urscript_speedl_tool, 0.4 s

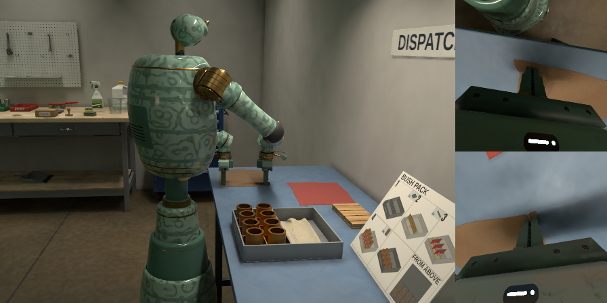R 192 621 1867, 0 100 1, 2 1 -100, 4. L -12 621 1857, 0 100 -1, -3 1 100, 3. Base. Camera 634, 0 24 97, 100 -1 0

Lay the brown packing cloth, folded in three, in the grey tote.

speedl(in_tool([-0.002, 0.000, -0.002, -0.02, 0.01, 0.00]), a=5) # right
rq_move(255) # right
speedl(in_tool([-0.001, 0.003, 0.000, 0.00, -0.01, 0.00]), a=5) # left
rq_move(255) # left
set_base([0.000, 0.000, 0.000])
